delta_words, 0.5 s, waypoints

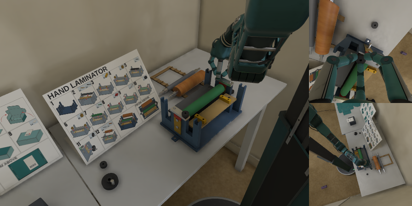R 245 542 784, 0 100 -1, 62 -1 -79, 19, tips 0 -17 151, 16 9 151, -15 9 151. Base. Camera 695, -5 66 75, 100 7 0

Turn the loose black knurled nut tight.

R up 3 cw 37 open 4t500528482i464479469m537478468 B500500500
